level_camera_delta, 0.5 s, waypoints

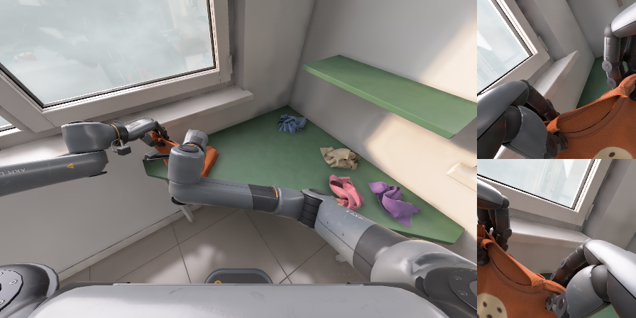R -165 416 388, -26 90 36, 18 -32 93, 3, tips 16 36 123, 24 55 124, 6 55 124, -13 49 121. L -278 413 425, 24 94 25, -35 33 -88, 1, tips 17 -37 123, 24 -55 125, 6 -54 125, -13 -48 121. Base. Head 0 50. Camera 1407, 0 77 64, 100 0 0

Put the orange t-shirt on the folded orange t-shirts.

R497525493497500501497t504528488i499484493m500491496r500500500 L498527493497500501499t503472488i499517493m500509495r500500500 B500500500
